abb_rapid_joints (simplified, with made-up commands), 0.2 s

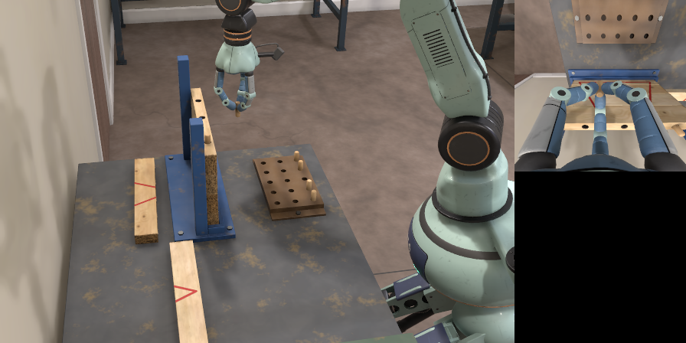R joints 22 11 92 5 66 -93, 438 -167 205, 0 1 -100, 35 94 1, 6, tips 0 -12 146, 9 5 146, -10 6 146. Torso joints 142. Base. Camera 422 1109 876, -2 -83 -56, -100 2 1
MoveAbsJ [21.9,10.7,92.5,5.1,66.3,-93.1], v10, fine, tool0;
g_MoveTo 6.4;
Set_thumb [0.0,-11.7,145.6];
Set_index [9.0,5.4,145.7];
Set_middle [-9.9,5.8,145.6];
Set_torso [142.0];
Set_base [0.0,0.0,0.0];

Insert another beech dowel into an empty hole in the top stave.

MoveAbsJ [21.1,16.5,77.4,4.8,75.2,-91.6], v400, fine, tool0;
g_MoveTo 0.0;
Set_thumb [0.0,-0.8,139.6];
Set_index [-5.5,-2.7,135.8];
Set_middle [4.8,-2.3,136.6];
Set_base [-0.1,0.0,0.0];
